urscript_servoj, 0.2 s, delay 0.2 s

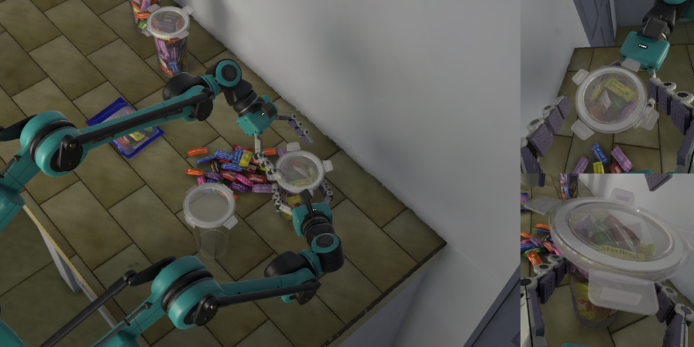R joints 4 71 133 68 68 99, 817 -17 119, 44 83 -35, 88 -47 0, 96. L joints 1 63 108 51 79 99, 812 -5 217, 20 -76 -61, -97 -26 1, 110. Torso joints 253. Camera 110 -668 1549, 38 42 -82, 76 -65 2
servoj([0.0740, 1.2333, 2.3257, 1.1810, 1.1812, 1.7214]) # right
rq_move(44) # right
servoj([0.0163, 1.1010, 1.8864, 0.8973, 1.3802, 1.7239]) # left
rq_move(14) # left
set_torso([0.253])

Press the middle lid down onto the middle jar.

servoj([0.0740, 1.2320, 2.3253, 1.1797, 1.1816, 1.7207]) # right
rq_move(66) # right
servoj([0.0048, 1.1134, 1.8888, 0.8949, 1.3722, 1.7322]) # left
rq_move(102) # left
